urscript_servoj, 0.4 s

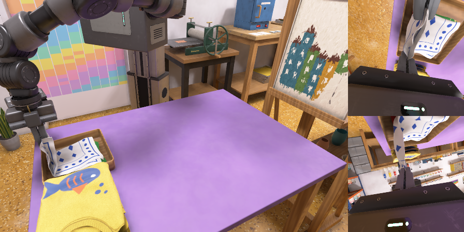R joints 56 31 -79 100 -21 -6 62, 544 27 956, 28 87 -40, -95 32 2, 2. L joints 100 2 -127 76 -61 14 -137, 595 108 931, 6 9 -99, -85 53 0, 3. Torso joints 791. Base. Camera 864 685 1335, -76 -40 -52, -47 88 0
servoj([0.9765, 0.5407, -1.3828, 1.7508, -0.3635, -0.1098, 1.0773]) # right
rq_move(250) # right
servoj([1.7458, 0.0331, -2.2151, 1.3222, -1.0609, 0.2406, -2.3982]) # left
rq_move(248) # left
set_torso([0.791])
set_base([0.000, 0.000, 0.0000])

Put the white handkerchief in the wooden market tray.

servoj([0.9429, 0.5380, -1.3946, 1.7972, -0.3088, -0.2028, 0.9959]) # right
rq_move(255) # right
servoj([1.7429, 0.0498, -2.2108, 1.3538, -1.0599, 0.2280, -2.3826]) # left
rq_move(254) # left
set_base([0.000, 0.000, -0.0002])
